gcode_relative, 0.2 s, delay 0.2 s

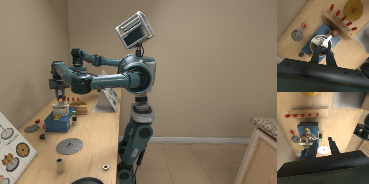R 430 3 259, -4 17 -99, -97 -24 0, 36. L 518 111 206, 12 -23 -96, -88 -48 0, 20. Base. Camera 138 1088 606, -11 -94 -33, -99 9 8

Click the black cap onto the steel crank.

T2 G91 G1 X0.0 Y0.3 Z-2.2 A0.0 B0.0 C0.5 S0.0
